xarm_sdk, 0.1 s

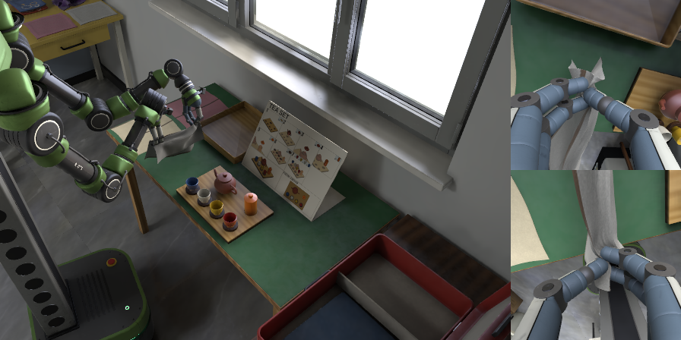R 465 124 165, 0 0 -100, 5 -100 0, 0, tips 0 4 142, 12 13 146, -12 18 144. L 647 149 166, 4 -14 -99, 39 -91 14, 0, tips 0 -4 141, 12 -16 144, -12 -13 146. Base. Camera 172 -1313 1338, 33 64 -69, 89 -46 0
right.set_servo_cartesian([464.6, 124.2, 165.1, -180.0, 0.2, 3.0])
right.set_gripper_position(0)
right.move_thumb(0.0, 4.4, 141.6)
right.move_index(11.5, 13.4, 146.0)
right.move_middle(-11.5, 17.5, 143.7)
left.set_servo_cartesian([646.6, 148.6, 165.8, 172.0, 1.2, 23.1])
left.set_gripper_position(0)
left.move_thumb(0.0, -4.5, 141.2)
left.move_index(11.5, -16.3, 143.9)
left.move_middle(-11.5, -13.2, 145.7)
base.move(0.0, 0.0, 0.0)

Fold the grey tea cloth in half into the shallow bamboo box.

right.set_servo_cartesian([464.3, 124.4, 165.7, -180.0, 0.3, 3.0])
right.move_thumb(0.0, 22.3, 129.5)
right.move_index(11.5, -7.4, 137.4)
right.move_middle(-11.5, 8.8, 140.6)
left.set_servo_cartesian([647.8, 148.5, 166.9, 171.9, 1.2, 23.1])
left.set_gripper_position(2)
left.move_thumb(0.0, -21.1, 130.1)
left.move_index(11.5, -6.3, 139.8)
left.move_middle(-11.5, 6.9, 137.4)
base.move(0.1, 0.0, 0.0)
